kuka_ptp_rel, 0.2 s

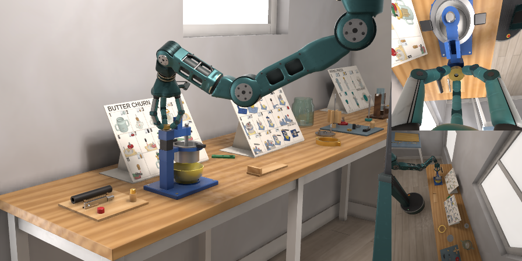R joints -26 53 67 -32 -95 -133, 623 199 235, -1 1 -100, -85 52 1, 27, tips 0 -23 151, 18 11 151, -18 10 151. Torso joints 768. Base. Camera -596 1305 567, 68 -70 -21, -71 -70 0

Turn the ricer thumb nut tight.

PTP_REL {A1 -0.80, A2 4.81, A3 -10.66, A4 -6.15, A5 -6.53, A6 18.25}
GRIP(11.5)
SET_thumb({thumb_x 0.0, thumb_y 1.0, thumb_z -1.0})
SET_index({index_x 0.4, index_y 0.2, index_z 0.4})
SET_middle({middle_x -0.1, middle_y 0.1, middle_z 0.1})
